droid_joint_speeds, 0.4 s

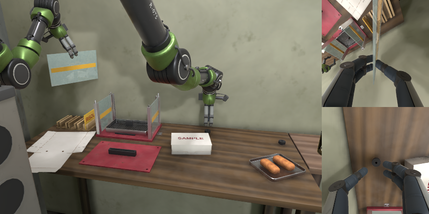R joints 18 32 49 22 -46 145, 687 -392 63, 0 -1 -100, -99 -11 0, 34, tips 0 -26 145, 12 25 146, -12 25 147. L joints 4 24 113 -15 -92 -130, 651 248 367, 34 -26 -90, 62 78 0, 0, tips 0 6 144, 12 -8 146, -12 -8 146. Torso joints 694. Base. Camera -353 -436 488, 92 24 -33, 24 -97 -2

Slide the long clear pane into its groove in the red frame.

[0.00, 0.00, 0.00, 0.00, 0.00, 0.00, 0.73, 0.000, 0.000, 0.000, 0.000, 0.000, 0.000, 0.000, 0.000, 0.000, -0.23, 0.08, -0.21, 0.36, 0.16, -0.30, 1.00, 0.000, 0.000, 0.000, 0.000, 0.000, 0.000, 0.000, 0.000, 0.000, 0.000, 0.000, 0.000, 0.000]
